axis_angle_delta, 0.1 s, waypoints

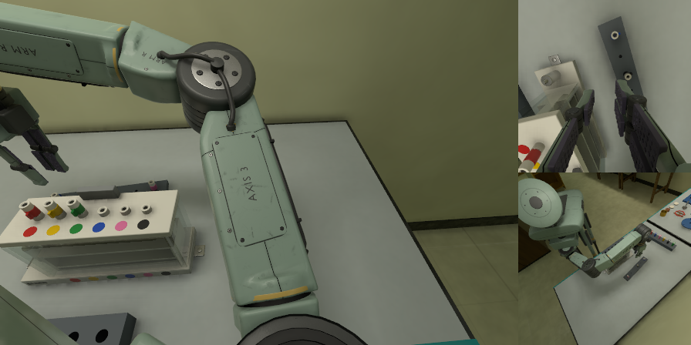R 335 542 158, 0 0 -100, 96 27 0, 26. Base. Head 26 46. Camera 229 35 480, 62 30 -72, 44 -90 0

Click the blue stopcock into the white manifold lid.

position: 0.1 3.0 -2.8; rotation: 0.01 -0.02 -1.00 23.0
base: 0.0 0.0 0.0
head: 0.2 0.0
